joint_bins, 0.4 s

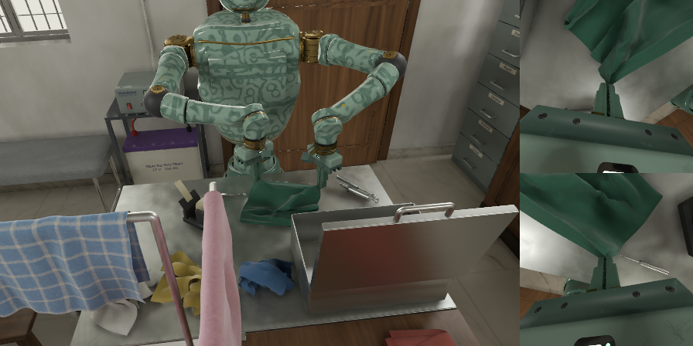R joints 91 10 -96 93 110 -100 79, 453 15 72, 4 0 -100, 58 -81 2, 2. L joints 103 44 -112 103 110 -83 23, 495 222 71, 4 0 -100, -87 -50 -3, 2. Torso joints 290. Base. Camera 1381 25 769, -81 0 -59, 3 100 -3

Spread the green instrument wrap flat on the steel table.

147 125 139 113 132 117 104 10 147 130 136 128 132 120 145 0 128 128 128 128
